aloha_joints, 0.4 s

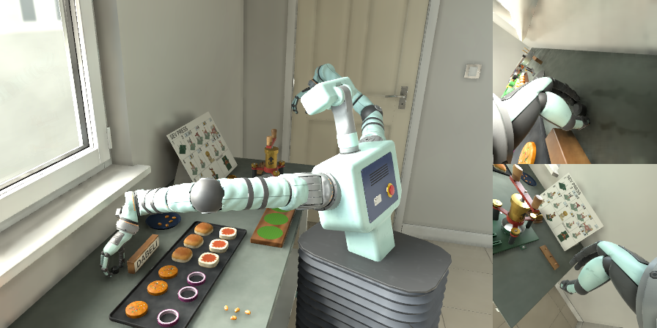R joints 87 91 -34 76 146 -110 11, 554 -415 1089, 0 0 -100, 76 65 0, 33, tips 12 16 104, 18 62 106, 3 62 105. L joints 87 95 -92 77 98 -93 138, 498 647 813, 0 0 -100, 18 -98 0, 34, tips 13 -16 105, 18 -62 106, 3 -62 105. Torso joints 129. Base. Camera -438 1160 1531, 60 -71 -36, -76 -65 1
[1.516, 1.651, -1.610, 1.343, 1.717, -1.615, 2.401, 0.42, 0.013, -0.016, 0.105, 0.018, -0.062, 0.106, 0.003, -0.062, 0.105, 1.516, 1.586, -0.585, 1.324, 2.545, -1.915, 0.188, 0.41, 0.012, 0.016, 0.104, 0.018, 0.062, 0.106, 0.003, 0.062, 0.105, 0.129, 0.000, 0.000, 0.000]

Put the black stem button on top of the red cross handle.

[1.516, 1.651, -1.609, 1.341, 1.717, -1.616, 2.399, 0.23, 0.013, -0.024, 0.105, 0.018, -0.053, 0.106, 0.003, -0.055, 0.106, 1.516, 1.586, -0.585, 1.324, 2.545, -1.915, 0.188, 0.41, 0.012, 0.016, 0.104, 0.018, 0.062, 0.106, 0.003, 0.062, 0.105, 0.129, 0.000, 0.000, -0.001]
